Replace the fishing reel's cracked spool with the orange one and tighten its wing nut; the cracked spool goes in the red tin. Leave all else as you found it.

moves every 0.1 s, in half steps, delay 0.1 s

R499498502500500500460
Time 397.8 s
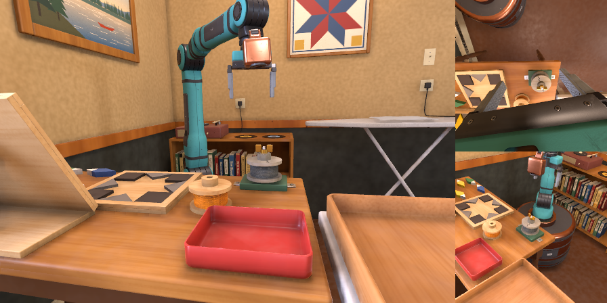C511 R517493449500600500600500502110

R499500494500504500460
R501506486500510500460
R504514470500534500473
R507524454500566500500
R509530442500596500500
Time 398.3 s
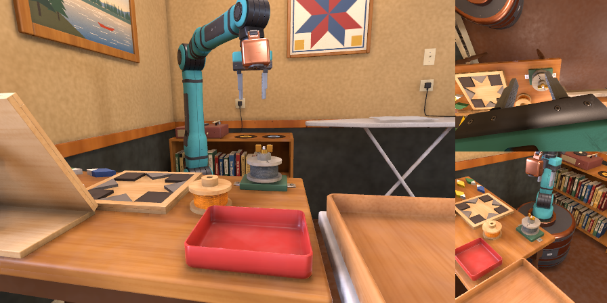C511 R518494446500600500600500492056

R510534438500614500500
R510532438500622500500
R508532437499624502500
R508532437499624502500
R509532435499624502500
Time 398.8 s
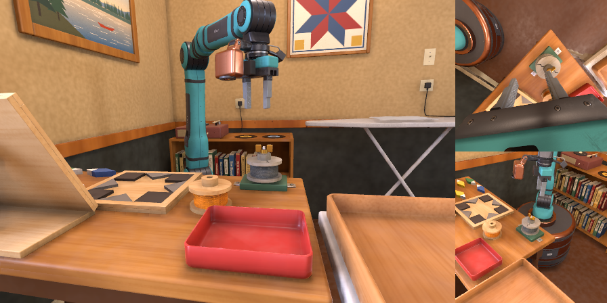C511 R520501433500600501565500424056

R510534438498624499500
R508538440498624499500
R506544448500622500500
R506554458500620500500
R504556470500600500500
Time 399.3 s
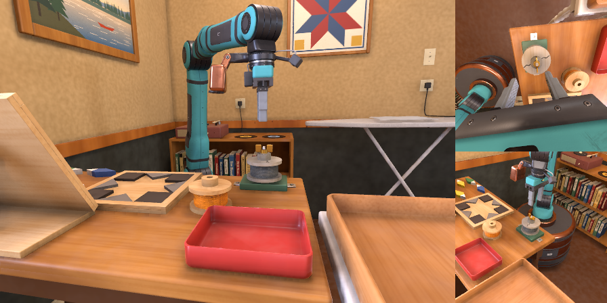C511 R522509421500600500486500401056

R501550483500570500500
R499534492500538500500
hold
hold
hold
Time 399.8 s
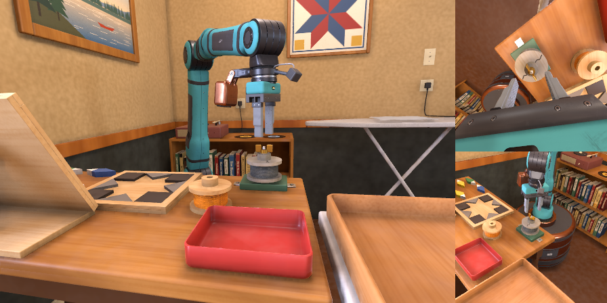C511 R522517418500600500448500414056

hold
hold
hold
R497496503
R496494505
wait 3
R499500502
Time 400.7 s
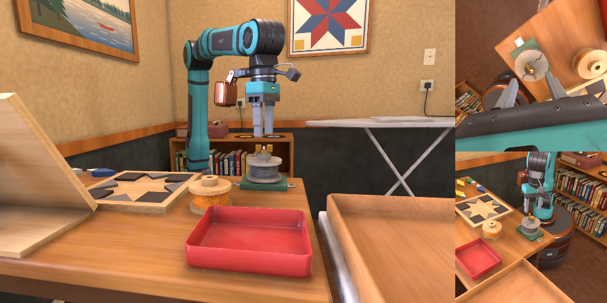C511 R522517418500600500448500414056

R499508502
R499520502
R497538500
R497550500
R497550500
R499540502
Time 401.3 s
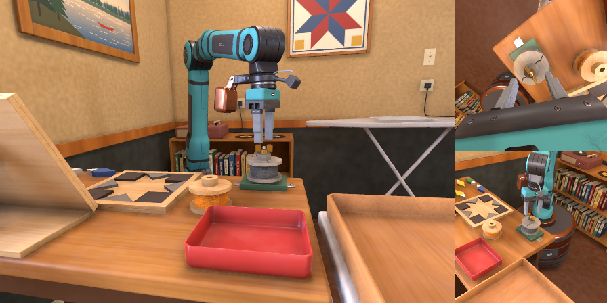C511 R522522418500600500448500414056

R499522502
hold
hold
R497498503
hold
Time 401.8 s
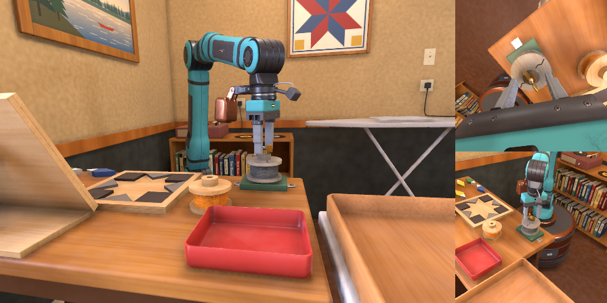C511 R522528418500600500448500414056

hold
R499496502500500500460
R499496502500500500460
R499498502500500500460
R499498502498500499467
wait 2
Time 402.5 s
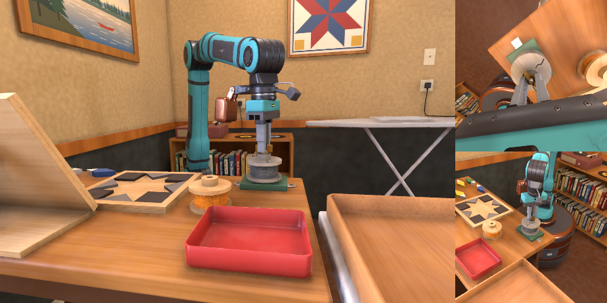C511 R522528418500600500448500414017

R497498503500476500500
R497498503500434500500
R497498503500392500500
R499498502500364500500
R499498502500356500500
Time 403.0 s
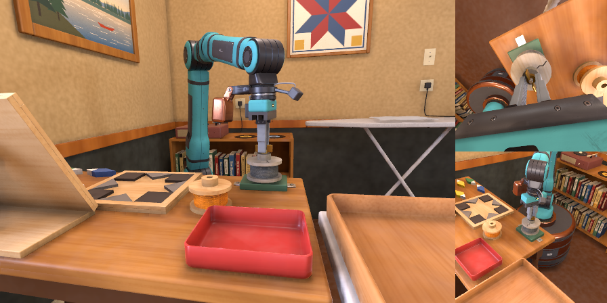C511 R522528418500600500472500404018

R500498503500354500500
R500496503500354500500
R499496504498352499500
R499496504500352500500
R499496504500352500500
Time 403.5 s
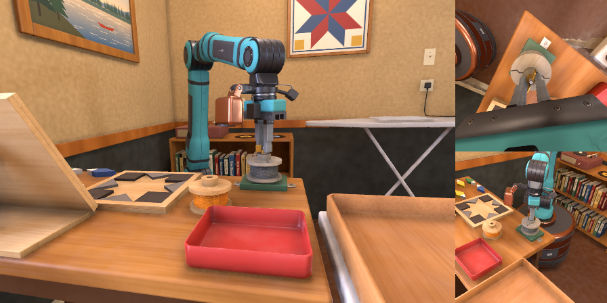C511 R522528418500600500565500424018

R499496504500354500500
R497496503501354498500
R497496503501354498500
R496496505501354498500
R496496505500354500500
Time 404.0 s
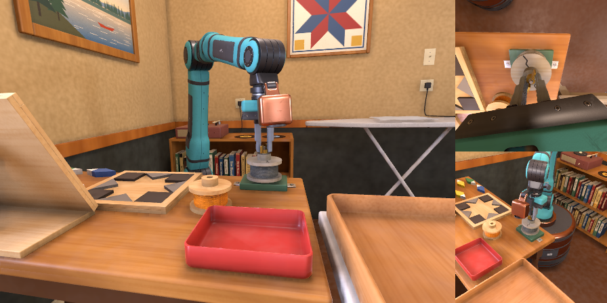C511 R522528418500600500599500514017

R496496505500354500500
R496496505502352501500
R496496505502352501500
R496496505502354501500
R496496505502354501500
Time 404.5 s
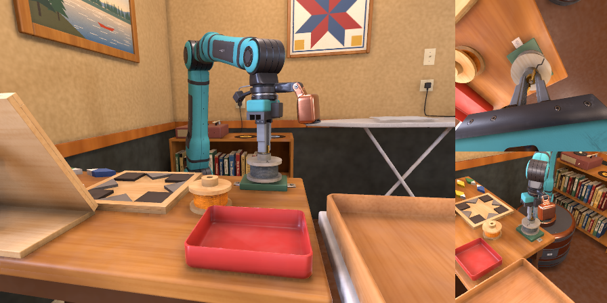C511 R522528418500600499540501591017

R497496503502354501500
R497496503502354501500
R497496503502354501500
R496496502502354501500
R496496502502354501500
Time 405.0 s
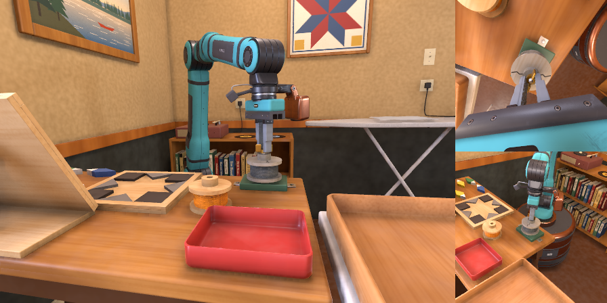C511 R522528418500600500445501583017

R496496502502354501500
R496496502499354502500
R496496502499368502500
R497496503499408502500
hold
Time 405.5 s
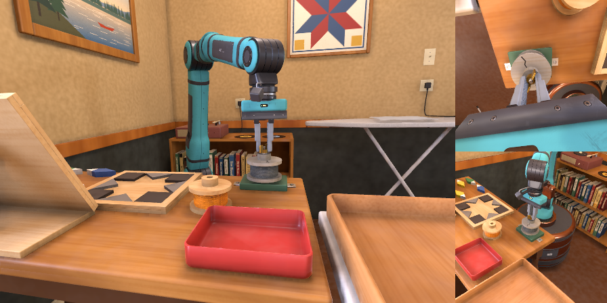C511 R522528418501600500400501499017

hold
hold
R497498503500498500500
hold
hold
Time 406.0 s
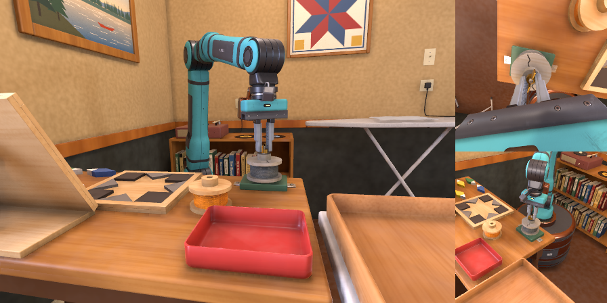C511 R522528418500600500403500477017

R497498503500500500537
hold
hold
hold
R497496500500502500500
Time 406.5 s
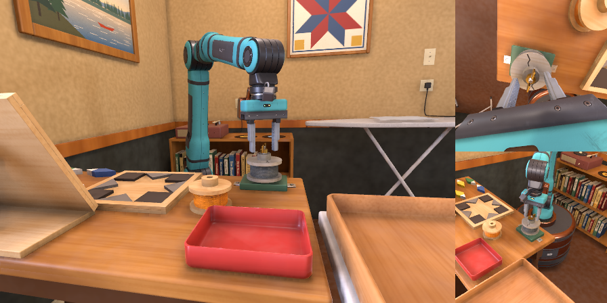C511 R522528418500600500403500477054

R497496500500532500500
R499496502500576500500
R499498502500616500500
R499498502500638500500
R499498502500644500500
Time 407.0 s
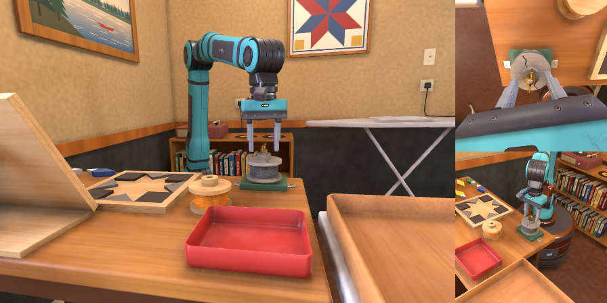C511 R522528418500600500400500507054

R499498502500646500500
R499496502498646499500
R499496502498648499500
R497496503498648499500
R497498503500648500500
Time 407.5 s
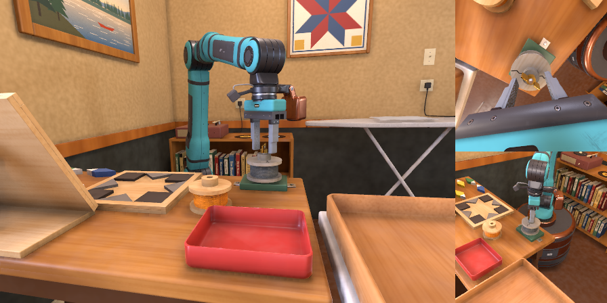C511 R522528418500600500453500588054

R497498503500646500500
R499498502500646500500
R499496502498646499500
R499496502497646500500
R499496502497646500500
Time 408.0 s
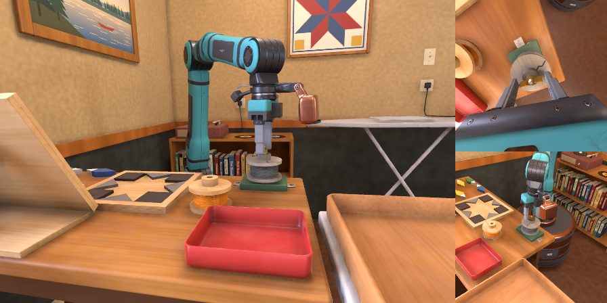C511 R522528418500600501550499587054

R499498502500646500500
R499498502500646500500
R497498503500646500500
R497498503500646500500
R497496503500646500500
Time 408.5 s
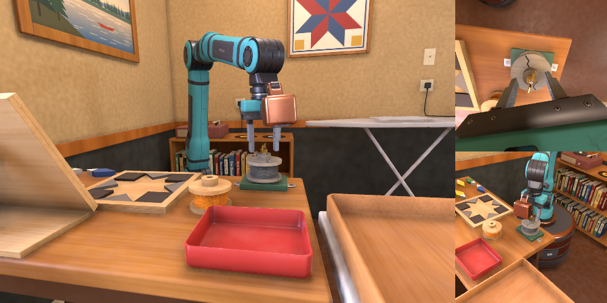C511 R522528418500600500600500504054

R499496502500646500500
R499498502499646502500
R499498502499646502500
R499498502500646500500
R499496502500646500500
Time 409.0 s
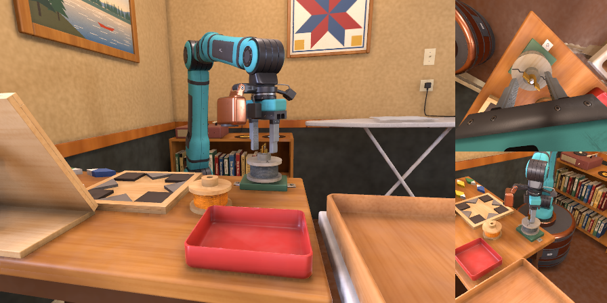C511 R522528418500600500557500418054

R497496500500646500500
R499498502500614500500
R499498502500570500500
R499498502
hold
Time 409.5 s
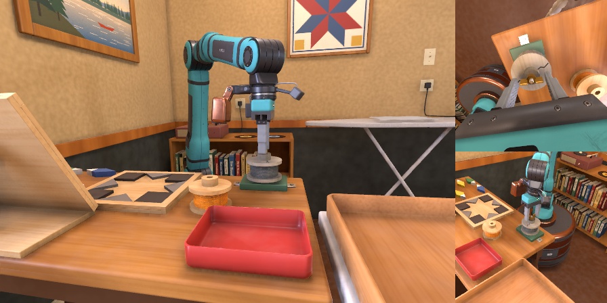C511 R522528418500600499473499404054

hold
hold
R499498502500500500460
R499498502500500500460
R497498503501500498460
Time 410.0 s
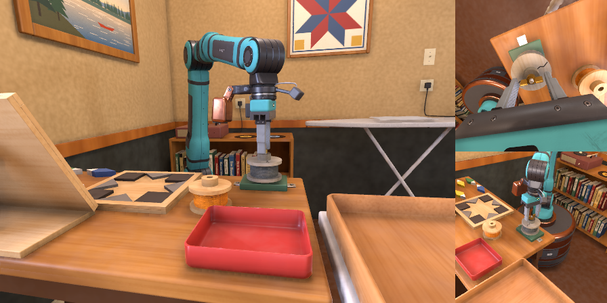C511 R522528418500600500469500405044

R497498503500500500490
R497498503500488500490
R497498503500446500490
R497496503500404500500
R497496503500370500500
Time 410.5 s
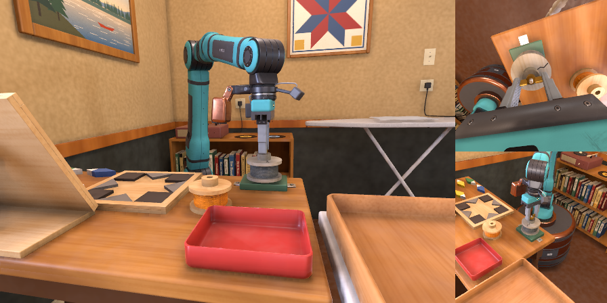C511 R522528418500600500482500402043

R497496503500358500500
R497496503500354500500
R497496503500352500500
R497496503500352500500
R497496503500352500500
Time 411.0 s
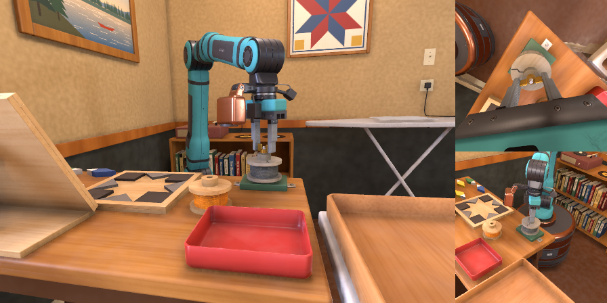C511 R522528418500600500571500429043

R497496503500352500500
R497496503500352500500
R497496503500352500500
R497498503500352500500
R496498505500352500500
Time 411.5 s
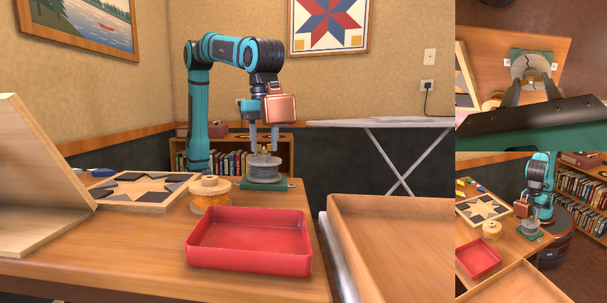C511 R522528418500600500597500522043

R496498505500352500500
R496496505500352500500
R496496505500352500500
R496496505500352500500
R497496503500352500500
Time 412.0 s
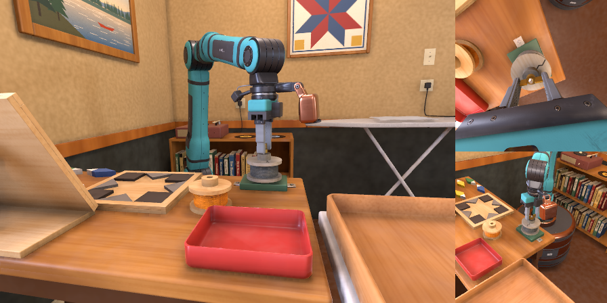C511 R522527418500600500533500595043

R497498503500352500500
R496498502500352500500
R496498502500352500500
R496498502500352500500
R496498502500352500500
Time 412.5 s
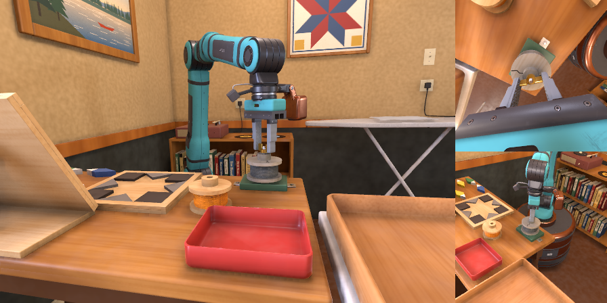C511 R522527418500600500437500578043

R496498502500352500500
R496496502500352500500
R497496503500366500500
R497498503500406500500
hold
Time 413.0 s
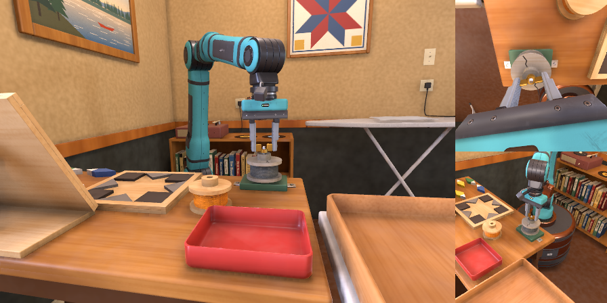C511 R522527418500600500400500491043

hold
hold
hold
R497498503500500500511
hold
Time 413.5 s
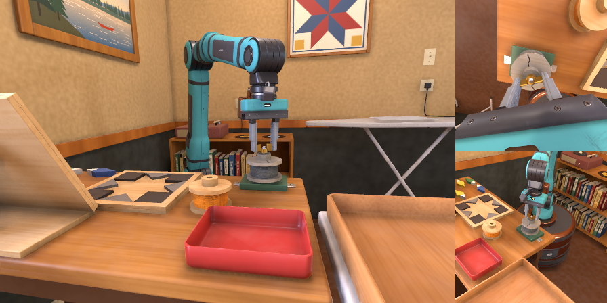C511 R522527418500600500403500477044

hold
R499496502498532499500
R497496500498576499500
R497496500500618500500
R497498500500640500500
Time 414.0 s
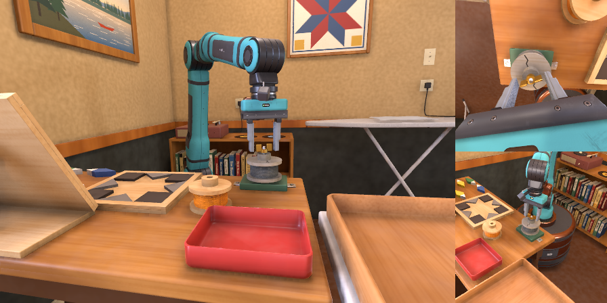C511 R522527418500600500400500499054

R499498502500646500500
R499498502498648499500
R497496503498648499500
R499496502498648499500
R499496502500648500500
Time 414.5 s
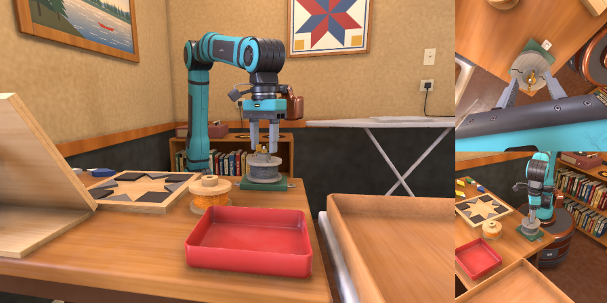C511 R522527418499600500445500584054

R499498502500648500500
R499498502498648499500
R497498503498648499500
R497496503498648499500
R497496503498648499500
